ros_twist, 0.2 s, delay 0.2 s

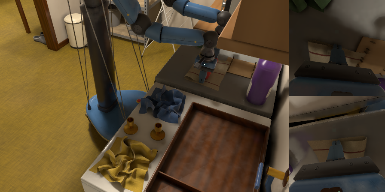R 591 -135 869, 0 0 -100, -100 1 0, 2. L 596 108 867, 0 0 -100, 100 -1 0, 2. Base. Camera 757 -1108 1610, -33 66 -67, 89 45 0

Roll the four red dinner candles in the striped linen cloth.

right_twist: {linear: {x: -0.006, y: 0.002, z: 0.008}, angular: {x: 0.00, y: 0.00, z: 0.00}}
right_gripper: {position: 0.003}
left_twist: {linear: {x: -0.004, y: -0.002, z: 0.009}, angular: {x: 0.00, y: 0.00, z: 0.00}}
left_gripper: {position: 0.004}
cmd_vel: {linear: {x: 0.000, y: 0.000}, angular: {z: 0.00}}
